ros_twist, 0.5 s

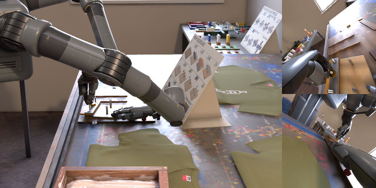R 480 -103 -23, -17 26 -95, -53 79 31, 28, tips 58 103 74, 33 142 97, 6 152 102, -22 144 97. L 362 55 55, -1 1 -100, 3 -100 -1, 0, tips 8 -48 117, 25 -61 125, 6 -57 124, -14 -43 57. Base. Camera -85 -1615 657, 35 88 -32, 93 -37 0

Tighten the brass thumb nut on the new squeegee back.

right_twist: {linear: {x: 0.000, y: 0.000, z: 0.000}, angular: {x: 0.00, y: 0.00, z: 0.00}}
right_gripper: {position: 0.013}
right_thumb: {thumb_x: 0.000, thumb_y: 0.000, thumb_z: 0.000}
right_index: {index_x: -0.002, index_y: 0.002, index_z: -0.002}
right_middle: {middle_x: 0.000, middle_y: 0.002, middle_z: -0.001}
right_ring: {ring_x: 0.000, ring_y: 0.000, ring_z: 0.000}
left_twist: {linear: {x: 0.000, y: -0.001, z: 0.009}, angular: {x: 0.00, y: 0.00, z: 0.02}}
left_gripper: {position: 0.020}
left_thumb: {thumb_x: -0.012, thumb_y: 0.084, thumb_z: 0.033}
left_index: {index_x: 0.006, index_y: -0.051, index_z: 0.015}
left_middle: {middle_x: 0.000, middle_y: -0.052, middle_z: 0.018}
left_ring: {ring_x: 0.000, ring_y: 0.003, ring_z: 0.013}
cmd_vel: {linear: {x: 0.000, y: 0.000}, angular: {z: 0.000}}
